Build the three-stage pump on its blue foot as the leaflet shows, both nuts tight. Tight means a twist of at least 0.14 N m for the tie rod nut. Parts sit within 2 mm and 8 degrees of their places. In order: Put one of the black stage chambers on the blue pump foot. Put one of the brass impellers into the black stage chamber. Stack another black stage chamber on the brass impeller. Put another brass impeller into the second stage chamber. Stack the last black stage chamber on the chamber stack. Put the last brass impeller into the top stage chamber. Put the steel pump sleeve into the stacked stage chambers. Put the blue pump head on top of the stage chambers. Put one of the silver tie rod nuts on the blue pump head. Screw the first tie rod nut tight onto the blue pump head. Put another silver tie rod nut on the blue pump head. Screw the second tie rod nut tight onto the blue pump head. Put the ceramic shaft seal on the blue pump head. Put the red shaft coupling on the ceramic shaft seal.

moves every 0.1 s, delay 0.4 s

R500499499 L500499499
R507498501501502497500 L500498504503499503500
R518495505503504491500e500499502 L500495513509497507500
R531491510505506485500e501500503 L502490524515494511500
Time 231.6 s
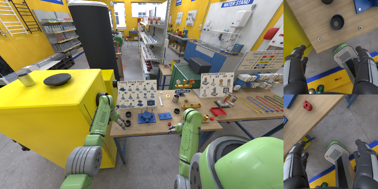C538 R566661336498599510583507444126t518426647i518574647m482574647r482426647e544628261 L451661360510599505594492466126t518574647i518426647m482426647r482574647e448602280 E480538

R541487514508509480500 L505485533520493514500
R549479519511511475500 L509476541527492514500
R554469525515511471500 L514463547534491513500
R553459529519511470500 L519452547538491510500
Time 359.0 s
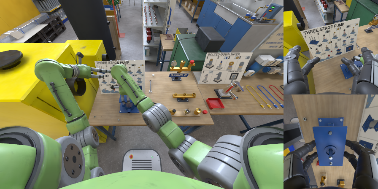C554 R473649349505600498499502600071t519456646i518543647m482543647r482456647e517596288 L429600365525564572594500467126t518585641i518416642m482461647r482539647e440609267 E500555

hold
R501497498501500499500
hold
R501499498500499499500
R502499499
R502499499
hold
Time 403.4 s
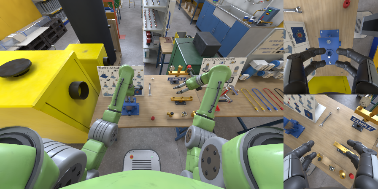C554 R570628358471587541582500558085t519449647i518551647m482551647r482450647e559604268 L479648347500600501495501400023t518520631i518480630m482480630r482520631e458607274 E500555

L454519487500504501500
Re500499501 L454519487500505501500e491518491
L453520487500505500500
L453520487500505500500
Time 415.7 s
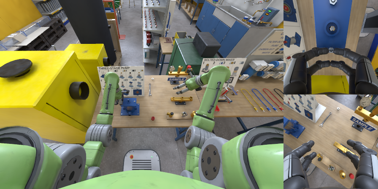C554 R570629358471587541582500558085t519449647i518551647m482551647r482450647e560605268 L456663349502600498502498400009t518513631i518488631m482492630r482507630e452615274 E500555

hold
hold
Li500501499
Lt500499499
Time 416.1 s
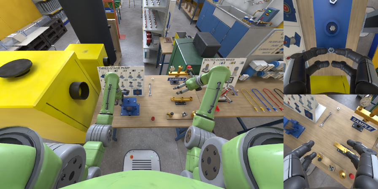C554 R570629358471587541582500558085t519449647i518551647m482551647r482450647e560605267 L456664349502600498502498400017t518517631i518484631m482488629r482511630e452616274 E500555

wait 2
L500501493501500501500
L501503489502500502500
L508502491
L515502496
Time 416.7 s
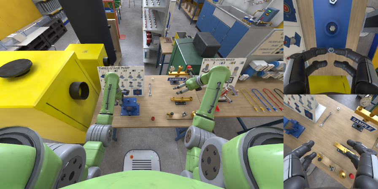C554 R570629358471587541582500558085t519449647i518551647m482551647r482450647e560605267 L456664349502600498502498400016t518516630i518484630m482484630r482516631e452616274 E500555

L512502506i500505499
L504499514
L492499511i500501500
L482500504
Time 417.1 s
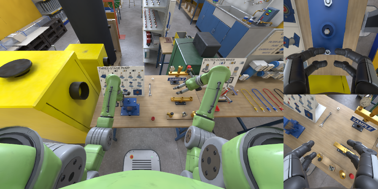C554 R570629358471587541582500558085t519449647i518551647m482551647r482450647e560605267 L458664346500600500502500400019t518516630i518481631m482484630r482516631e453617271 E500555

L479500499
L478499497
L485498491t500496499
L496500485
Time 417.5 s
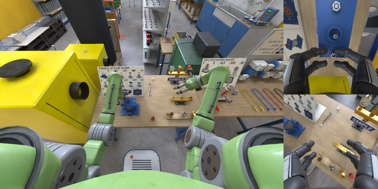C554 R570629358471587541582500558085t519449647i518551647m482551647r482450647e559605267 L458665351500600499502499400016t518517630i518484630m482484630r482516631e453616275 E500555

L508500488
L517499494
L521499498t500501500
L522501500
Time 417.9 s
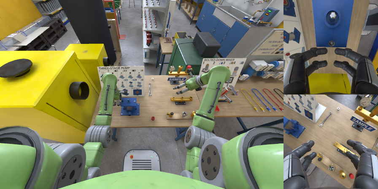C554 R570629358471587541582500558085t519449647i518551647m482551647r482450647e560605267 L452665348500600500502500400015t518516630i518484631m482484630r482516631e452616273 E500555

L515500506
L504499513i500504498
L491500510i500501499
L482500504
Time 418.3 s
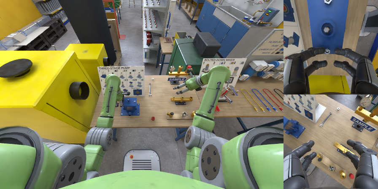C554 R570629358471587541582500558085t519449647i518551647m482551647r482450647e560605267 L458665346500600500502500400019t518516630i518480632m482484630r482516631e453616270 E500555

L478500499i500499500
L478499497
L486499491t500496499
L497500485e499506488
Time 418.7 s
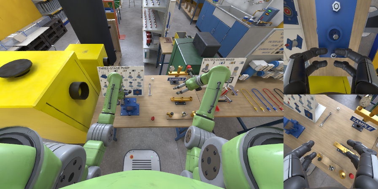C554 R570629358471587541582500558085t519449647i518551647m482551647r482450647e559605267 L458665351500600499502499400016t518517631i518485630m482484630r482516631e453615275 E500555

L508499488t500499500
L517499494
L521499498
L522501500i500504499
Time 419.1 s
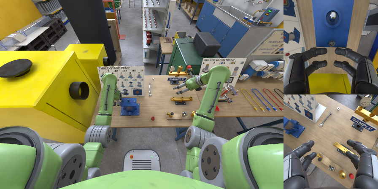C554 R570629358471587541582500558085t519449647i518551647m482551647r482450647e560605267 L452665349500600500502500400016t518516631i518484630m482484630r482516631e451616273 E500555

L514501506i500506499
L504499513i500504499
L491499510i500501500
L482500504
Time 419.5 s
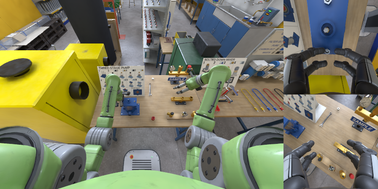C554 R570628358471587541582500558085t519449647i518551647m482551647r482450647e560604267 L459664346500600500502500400019t518515631i518480632m482484630r482516631e453616270 E500555

L478500500
L478499498t500498499
L486499491
L497500484
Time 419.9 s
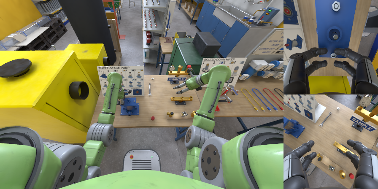C554 R570628358471587541582500558085t519449647i518551647m482551647r482450647e559604268 L458664351500600500502500400015t518516631i518485630m482484630r482516631e453615275 E500555

L508500487
L517500494
L521499499
L522500500
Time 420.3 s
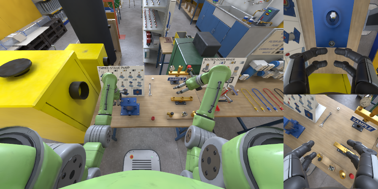C554 R570628358471587541582500558085t519449647i518551647m482551647r482450647e560604268 L452664349500600500502500400015t518516631i518485630m482484630r482516631e451616273 E500555

L514500506i500506498
L504499513i500504498
L491499510i500501499
L482500504
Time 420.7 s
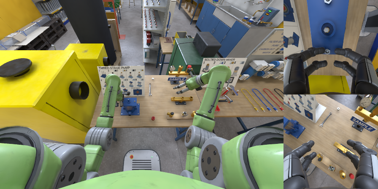C554 R570628358471587541582500558085t519449647i518551647m482551647r482450647e560604267 L459664346500600500502500400020t518516631i518480632m482484630r482516631e453615270 E500555

Re500499501 L478500500e494505501
L478499497
L486499491i500499501
L496500485
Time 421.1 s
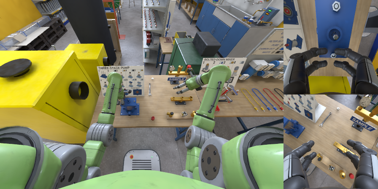C554 R570628358471587541582500558085t519449647i518551647m482551647r482450647e559604268 L459664351500600500502500400015t518516631i518485630m482484630r482516631e453614275 E500555

L508500488
L517499494
L521499498
L522500500i500504498
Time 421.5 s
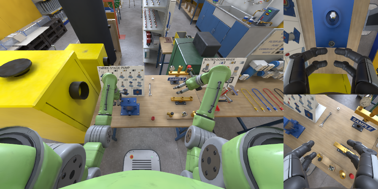C554 R570628358471587541582500558085t519449647i518551647m482551647r482450647e560604267 L452664348500600500502500400015t518516631i518484630m482484630r482516631e452616273 E500555

L514500506i500507497
L503499513
L491500511i500501500
L482500504
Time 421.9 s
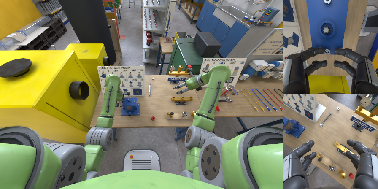C554 R570628358471587541582500558085t519449647i518551647m482551647r482450647e560604267 L459664346500600500502500400020t518516631i518480632m482484630r482516631e453616270 E500555

L479500499
L478499497
L486500491
L496500485
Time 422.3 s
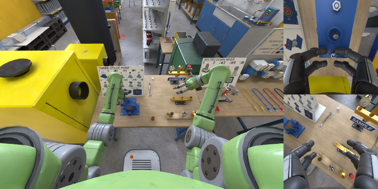C554 R570628358471587541582500558085t519449647i518551647m482551647r482450647e559604267 L458665351500600500502500400015t519516631i518485630m482484630r482516631e453615275 E500555

L508499488
L517499494
L521499498
L522501500
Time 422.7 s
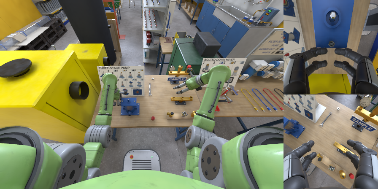C554 R570628358471587541582500558085t519449647i518551647m482551647r482450647e560604267 L452665348500600500502500400015t518516631i518485631m482484630r482516631e452616273 E500555

L514501506i500506497
Re500500500 L503499513i500504498e502501516
L490499510i500501499
L482500503
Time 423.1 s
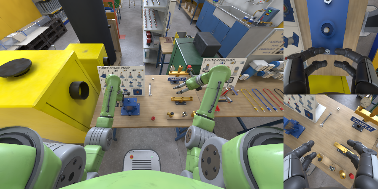C554 R570628358471587541582500558085t519449647i518551647m482551647r482450647e560604267 L459664346500600500502500400019t518516631i518480632m482484630r482516631e453615270 E500555

L486500495i500499501
L491499491
L490500489
L488500489
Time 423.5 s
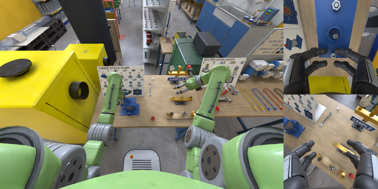C554 R570628358471587541582500558085t519449647i518551647m482551647r482450647e559604268 L459665351500600500502500400014t518516631i518485630m482484630r482516631e453616275 E500555

L500499493
L513499498
L513500503
L510500506
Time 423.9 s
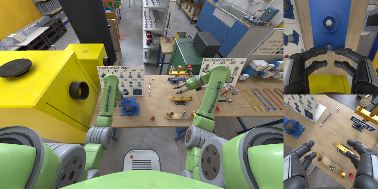C554 R570628358471587541582500558085t519449647i518551647m482551647r482450647e560604268 L453665347500600500502500400016t518516631i518484631m482484630r482516631e452616272 E500555

L511500504i500504499
L514500500i500503499
L509499499
L503499499
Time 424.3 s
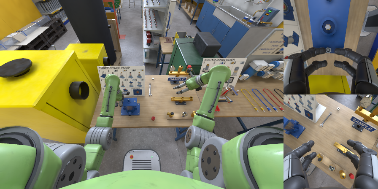C554 R570628358471587541582500558085t519449647i518551647m482551647r482450647e560604267 L457665347500600500502500400018t518516631i518482631m482484630r482516631e453616271 E500555

Li500499500
hold
hold
hold
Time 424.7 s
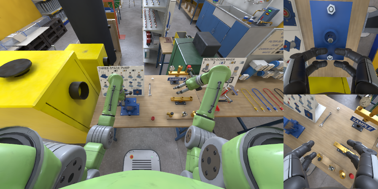C554 R570628358471587541582500558085t519449647i518551647m482551647r482450647e559604267 L460665348500600500502500400014t518516631i518485630m482484630r482516631e453616273 E500555

hold
hold
hold
L499499503
L498498508
